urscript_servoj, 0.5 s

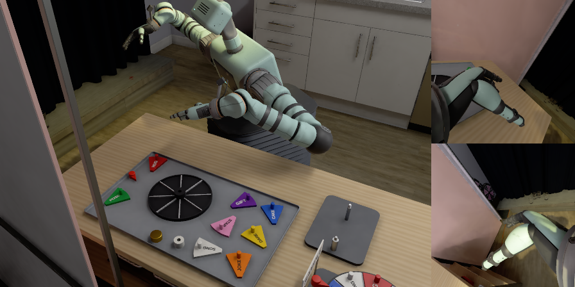R joints 4 91 57 140 -127 90 -67, 470 -287 211, 61 68 -42, 58 -74 -34, 81, tips 13 -10 103, 18 89 104, 3 90 105. L joints -8 79 55 133 119 -56 89, 452 274 180, 18 -89 -43, -97 -22 6, 60, tips 13 10 103, 13 -88 104, 5 -37 67. Torso joints 89. Base. Camera 824 1358 881, -33 -74 -59, -91 42 -2
servoj([0.0712, 1.5857, 0.9932, 2.4450, -2.2147, 1.5695, -1.1662]) # right
rq_move(0) # right
set_thumb([0.013, -0.010, 0.103]) # right
set_index([0.018, 0.089, 0.104]) # right
set_middle([0.003, 0.090, 0.105]) # right
servoj([-0.1337, 1.3737, 0.9561, 2.3204, 2.0823, -0.9716, 1.5576]) # left
rq_move(64) # left
set_thumb([0.013, 0.010, 0.103]) # left
set_index([0.013, -0.088, 0.104]) # left
set_middle([0.005, -0.037, 0.067]) # left
set_torso([0.089])
set_base([0.000, 0.000, 0.0000])

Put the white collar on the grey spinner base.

servoj([0.0703, 1.5867, 0.9887, 2.4454, -2.2163, 1.5659, -1.1632]) # right
servoj([-0.0887, 1.3760, 0.8905, 2.1906, 1.9796, -0.9660, 1.5634]) # left
set_index([0.013, -0.089, 0.104]) # left
set_middle([0.005, -0.036, 0.062]) # left
set_base([0.000, 0.000, -0.0006])
